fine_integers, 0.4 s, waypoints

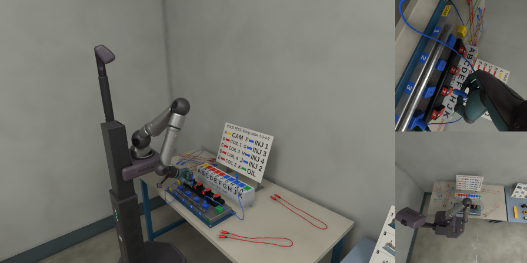R 237 -276 146, 57 -61 -55, 63 76 -18, 2, tips 18 34 106, 19 57 107, 6 45 63, -10 43 56, -22 42 51. Base. Camera -485 -1314 903, 56 76 -32, 79 -61 -4
23654,-27642,14574,6508,21215,-5868,209,1827,3381,10616,1890,5705,10689,608,4473,6278,-1005,4299,5579,-2176,4164,5076,0,0,0

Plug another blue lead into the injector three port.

23596,-30987,13897,9803,18230,-6646,0,1871,4287,10201,2028,4894,10242,608,4426,6319,-1018,4327,5559,-2122,4116,5119,-2,5,0
